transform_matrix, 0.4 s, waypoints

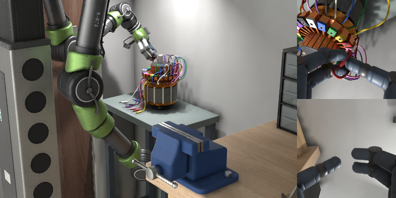R 391 -283 -2, 100 7 0, -7 100 1, 14, tips 0 -16 130, 12 15 131, -12 15 131. L 562 248 180, 14 -65 -75, 81 51 -29, 0, tips 0 7 129, 12 -8 131, -12 -4 130. Base. Camera -619 -1354 672, 55 77 -32, 81 -59 -1
right matrix: -0.003 -0.066 0.998 0.391 0.005 0.998 0.066 -0.283 -1.000 0.005 -0.002 -0.002; gripper: 0.014; thumb: 0.000 -0.016 0.130; index: 0.012 0.015 0.131; middle: -0.012 0.015 0.131
left matrix: -0.567 0.811 0.142 0.562 0.563 0.508 -0.652 0.248 -0.601 -0.290 -0.745 0.180; gripper: 0.000; thumb: 0.000 0.007 0.129; index: 0.012 -0.008 0.131; middle: -0.012 -0.004 0.130
base: 0.000 0.000 0.000

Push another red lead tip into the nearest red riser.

right matrix: -0.002 -0.066 0.998 0.391 0.005 0.998 0.066 -0.283 -1.000 0.005 -0.002 -0.002; middle: -0.012 0.016 0.131
left matrix: -0.718 0.683 0.134 0.565 0.386 0.550 -0.741 0.234 -0.580 -0.480 -0.658 0.184; thumb: 0.000 0.003 0.127; index: 0.012 -0.003 0.129; middle: -0.012 -0.003 0.129
